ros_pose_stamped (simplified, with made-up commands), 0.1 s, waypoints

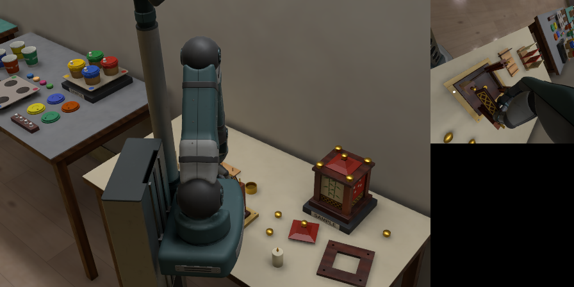R 73 390 188, 53 0 -85, -72 53 -45, 3, tips 14 36 124, 23 54 126, 6 55 126. Base. Camera 278 -987 1361, -14 80 -59, 99 12 -7
pose: {position: {x: 0.0731, y: 0.3901, z: 0.1883}, orientation: {x: -0.465, y: 0.841, z: -0.135, w: 0.241}}
gripper: {position: 0.0030}
thumb: {thumb_x: 0.0145, thumb_y: 0.0364, thumb_z: 0.1240}
index: {index_x: 0.0235, index_y: 0.0544, index_z: 0.1256}
middle: {middle_x: 0.0059, middle_y: 0.0545, middle_z: 0.1256}
base: {forward: 0.0000, left: 0.0000, turn_left: 0.000}

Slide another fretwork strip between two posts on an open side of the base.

pose: {position: {x: 0.0731, y: 0.3901, z: 0.1863}, orientation: {x: -0.465, y: 0.841, z: -0.131, w: 0.242}}
gripper: {position: 0.0000}
thumb: {thumb_x: 0.0158, thumb_y: 0.0402, thumb_z: 0.1230}
index: {index_x: 0.0230, index_y: 0.0524, index_z: 0.1250}
middle: {middle_x: 0.0066, middle_y: 0.0524, middle_z: 0.1242}
